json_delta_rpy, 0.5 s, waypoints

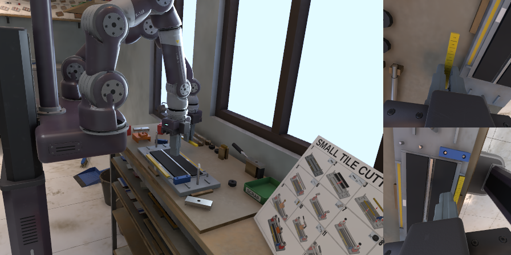R 306 -145 118, 0 1 -100, -93 -37 0, 0. L 463 36 85, 0 1 -100, -100 -10 0, 11. Base. Camera -117 -946 497, 49 82 -30, 86 -50 6

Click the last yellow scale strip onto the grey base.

{"right": {"position": {"x": 36.8, "y": -98.2, "z": 26.4}, "rotation": {"roll": -0.4, "pitch": -0.1, "yaw": 27.2}}, "left": {"position": {"x": -46.5, "y": -141.3, "z": 18.7}, "rotation": {"roll": -0.7, "pitch": -0.1, "yaw": -6.0}, "grip": 0.00}}
